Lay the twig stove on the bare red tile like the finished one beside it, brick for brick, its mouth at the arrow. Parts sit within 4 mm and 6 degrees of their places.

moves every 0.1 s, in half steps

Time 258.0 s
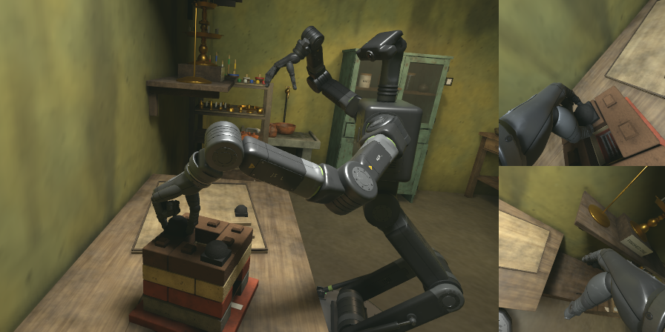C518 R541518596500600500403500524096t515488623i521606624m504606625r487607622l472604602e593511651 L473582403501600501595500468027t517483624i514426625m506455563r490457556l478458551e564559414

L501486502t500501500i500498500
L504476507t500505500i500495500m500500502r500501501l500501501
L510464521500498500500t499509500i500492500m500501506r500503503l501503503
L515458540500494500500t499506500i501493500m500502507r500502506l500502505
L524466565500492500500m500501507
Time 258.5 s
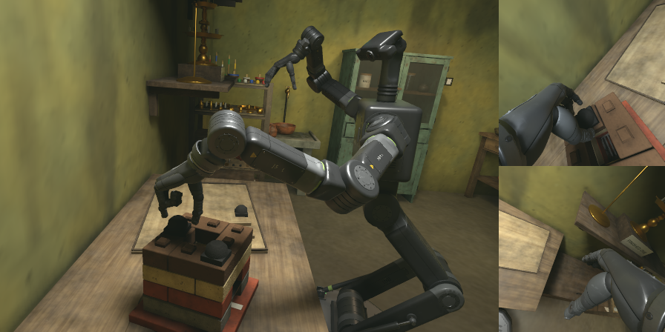C518 R541518596500600500403500524096t515488623i521606624m504606625r487607622l472604602e593511651 L474577407501600501595500470038t516490625i514418625m506456568r490460559l479461554e565558413

L531482587500490500500i501499500m500500505r500500503l500500502e545504473
L536498601500488500500m500500504r500500502l501500502
L538508609500488500500t499499500m500500502r500500502
L540516612502488500500r500500502l500500502
L538522609502488500500r500500502l500500502
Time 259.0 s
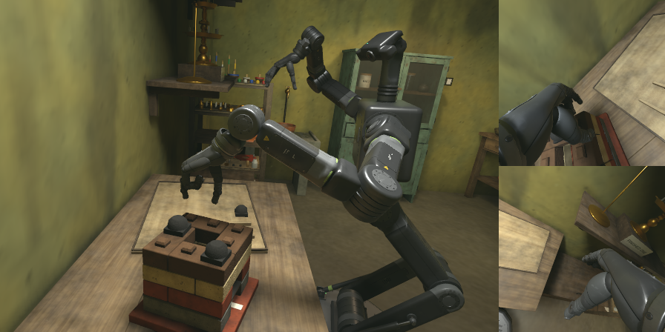C518 R541518596500600500403500524096t515488623i521606624m504606625r487607622l472604602e593511651 L482577431500600500598500479038t515490625i515417625m506457574r490460564l479461558e575558408

L537526607500488500500r500500502
L537528607500488500500
L535530605502488500500l500500501
L536532603502486500500
L535536605500486498500
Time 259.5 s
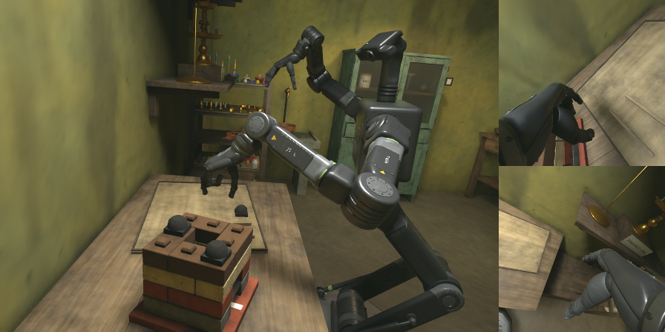C518 R541518596500600500403500524096t515488623i521606624m504606625r487607622l472604602e593511651 L491585458499600501600501490038t515490625i515417625m506457574r490460566l478461560e574564410

L535536605500488498500
L536538603500490500500
L536540601500488500500
L536542603500488500500
L534544600500488500500
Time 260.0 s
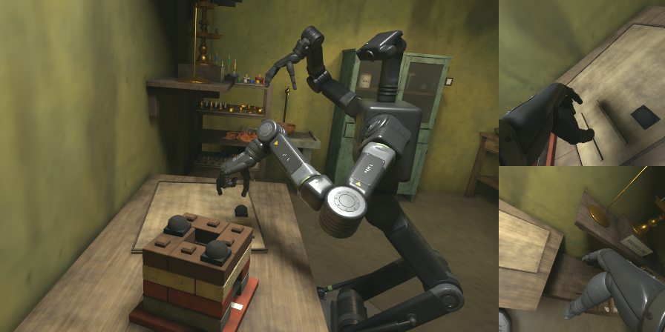C518 R541518596500600500403500524096t515488623i521606624m504606625r487607622l472604602e593511651 L500595483500600501600500501038t515490625i515417625m506457574r490460566l478461560e565578422

L533544596500490500500
L533546590500490500500
L528542576500492500500
L521538560500492500500
L513530540
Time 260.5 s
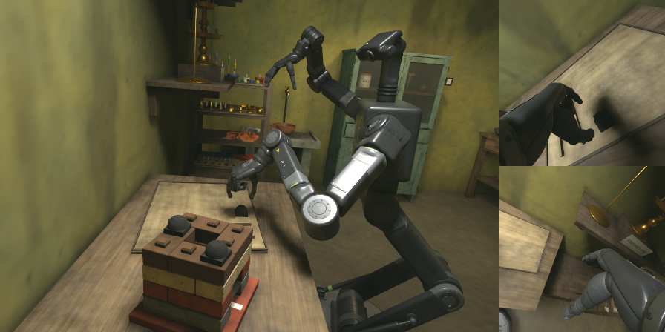C518 R541518596500600500403500524096t515488623i521606624m504606625r487607622l472604602e593511651 L507606504500600501600500510038t515490625i515417625m506457574r490460566l478461560e559590439

L511524523
L506512510
L503504503500500500500
hold
hold
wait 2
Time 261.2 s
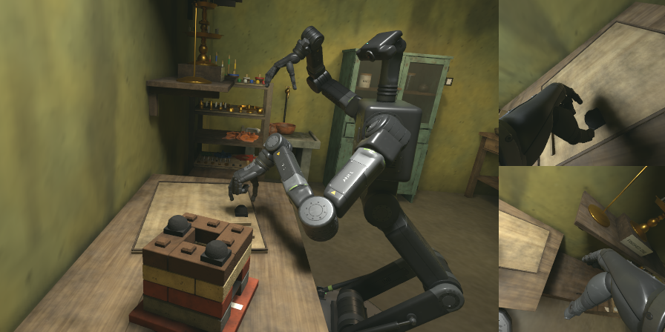C518 R541518596500600500403500524096t515488623i521606624m504606625r487607622l472604602e593511651 L508610507500600500599500511038t515490625i515417625m506457574r490460566l478461560e559592442

L501498496
hold
hold
hold
L500516498t500498500i500502500
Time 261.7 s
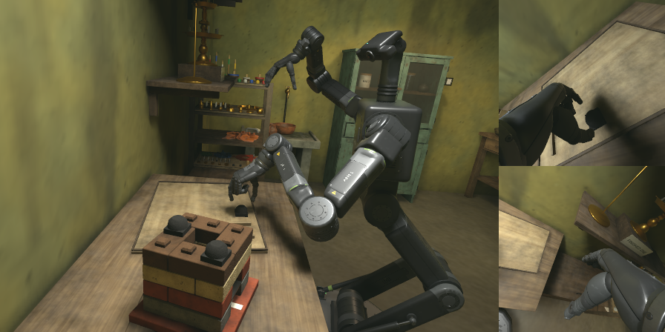C518 R541518596500600500403500524096t515488623i521606624m504606625r487607622l472604602e593511651 L508610507500600500599500511038t515490625i515417625m506457574r490460566l478461560e559592441

L501532496t500495500i500506500
L501544496t500499500i500501500
L500542498
L502536500i500498500
L502526500
